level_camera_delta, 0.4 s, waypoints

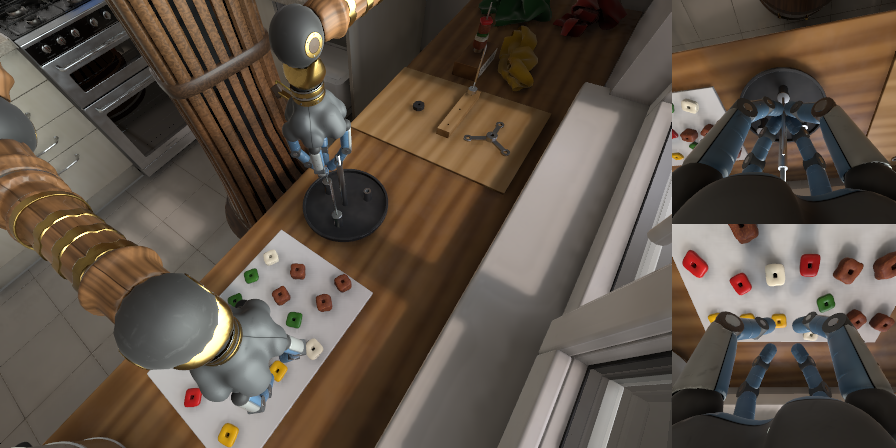R -180 544 66, 0 100 0, 99 0 13, 41, tips 0 -30 179, 30 0 179, 0 30 179, -30 0 179. L -86 526 472, 0 100 0, 2 0 100, 9, tips 0 14 178, 14 0 178, 0 -15 178, -15 0 178. Camera 637, -10 86 51, 99 11 0

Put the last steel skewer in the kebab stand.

R500500500500500500500t500500500i500500500m500500500r500500500 L506417505501499501515t500508500i507500500m500493501r493500500
